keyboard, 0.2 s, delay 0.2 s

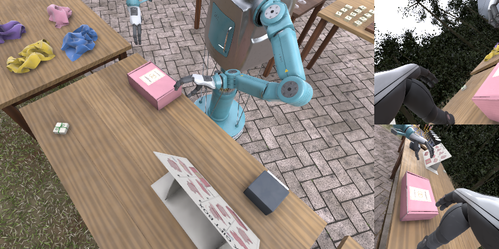R -217 693 997, 1 100 -8, 6 -8 -99, 88, tips 15 -5 125, 21 98 126, 4 98 126. L 15 721 656, -74 66 -17, 64 75 15, 78, tips 15 0 124, 22 -93 125, 4 -93 125. Base. Camera 1669, 4 83 55, 100 -4 0

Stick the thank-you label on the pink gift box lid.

esc
